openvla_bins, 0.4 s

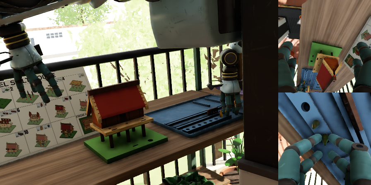R 373 76 1102, 10 97 22, -3 -22 97, 10, tips 19 -12 132, 19 14 131, -19 13 131, -19 -12 131. L -272 1 737, 25 89 37, -73 -8 68, 112, tips 19 66 131, 19 -66 131, -19 -66 131, -19 66 131. Base. Camera 398, -11 -97 -23

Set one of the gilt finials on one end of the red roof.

128 128 128 128 128 128 21 128 126 128 128 130 127 128 123 128 128 133 128 128 128 128 128 128 128 254 128 128 128 128 128 128 128 128 128 128 128 128 128 128 128
